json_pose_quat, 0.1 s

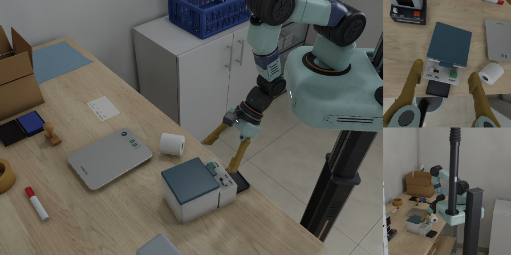R 309 151 149, 48 31 -82, 55 -84 0, 97. Camera 344 747 796, 5 -73 -68, -100 -7 1
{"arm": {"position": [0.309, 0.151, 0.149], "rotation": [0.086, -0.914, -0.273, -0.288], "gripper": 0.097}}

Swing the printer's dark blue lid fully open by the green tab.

{"arm": {"position": [0.312, 0.154, 0.127], "rotation": [0.101, -0.896, -0.268, -0.340], "gripper": 0.063}}
